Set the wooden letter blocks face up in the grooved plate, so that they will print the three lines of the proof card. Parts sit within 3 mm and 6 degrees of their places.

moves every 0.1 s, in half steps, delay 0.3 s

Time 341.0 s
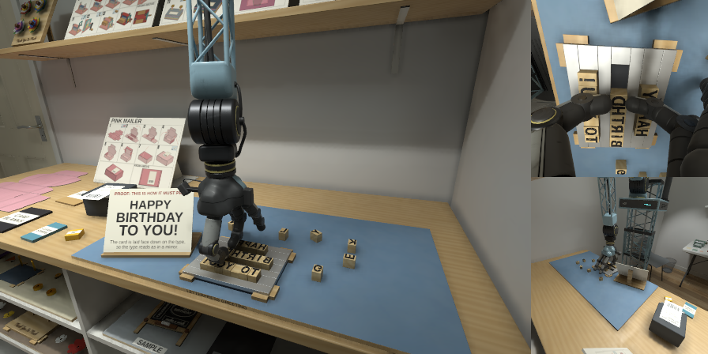C519 R477584375500600501538499593016t500478658i530613666m500518661r470613666e477400387

hold
Rt500501500
R500502500m500499500
Rt500499500m500501500
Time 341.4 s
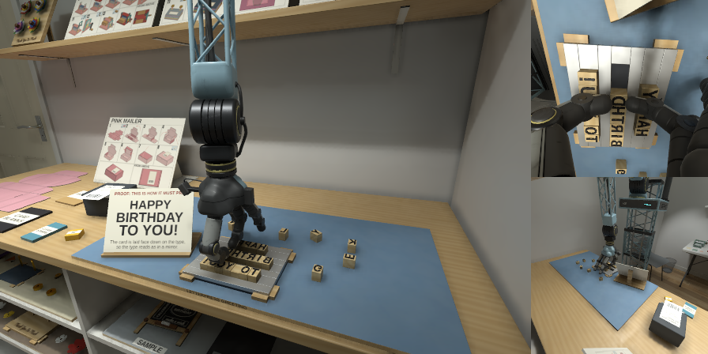C519 R477584375500600501538499593016t500478658i530613666m500518661r470613666e477400386

hold
Rt500498500m500502500
Rt500498500m500502500
Rt500496500m500504500
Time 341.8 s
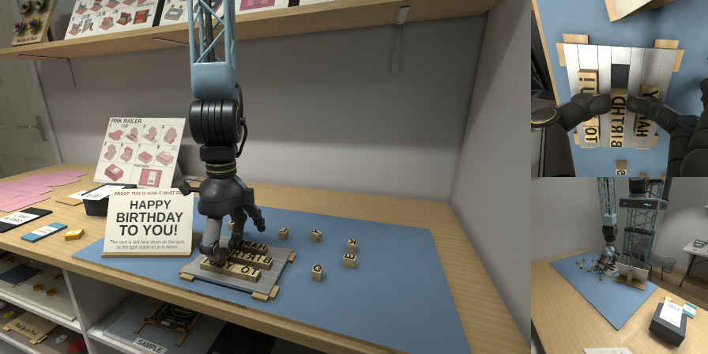C519 R477584375500600501538499593017t500478658i530613666m500518661r470613666e477400387

Rt500494500m500504500
R500492500t500494500
R499484503500502500500
R499476522500508500500t500499501i500503498m500501500r500503498
R498474545500514500500t500502500i500507495r500507495
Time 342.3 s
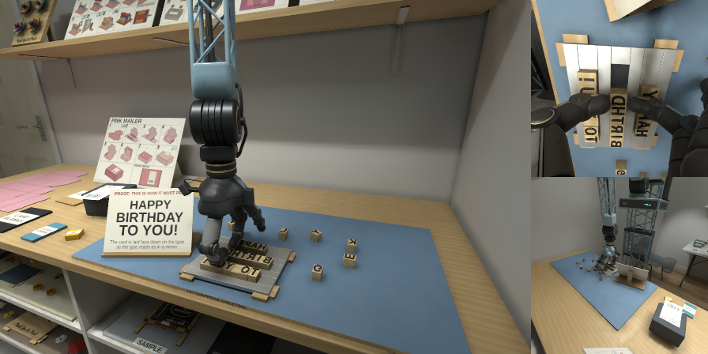C519 R477584375500600501538499593025t500474657i530613666m500522661r470613666e477400386

R499480583500526500500i500508494r500509493
R497492615498536501500t500502500i500508494m500500499r500508494
R497498631498542501500r500505496
R496500629498540501500i500504497r500503498
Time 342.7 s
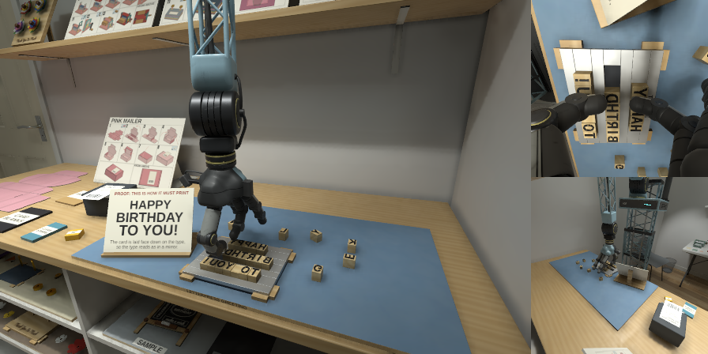C519 R476579381500600501544499590028t500473658i530617663m500524661r470617663e477394385

R496498601500532500500
R497498566500520500500r500501499
R499500531502510499500
R500500512502504499500
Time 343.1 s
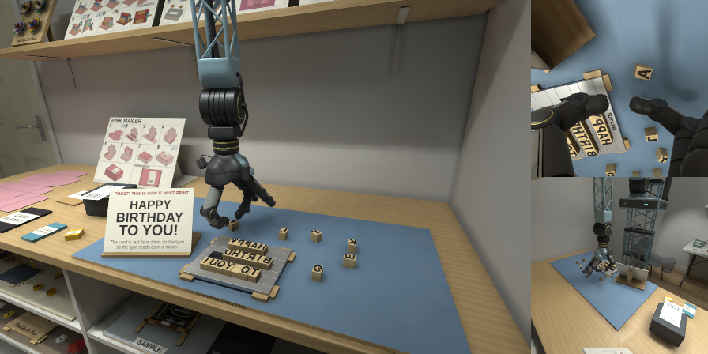C519 R475579407499600500567500574026t500474658i530625657m500523660r470624658e472396386

hold
hold
hold
hold
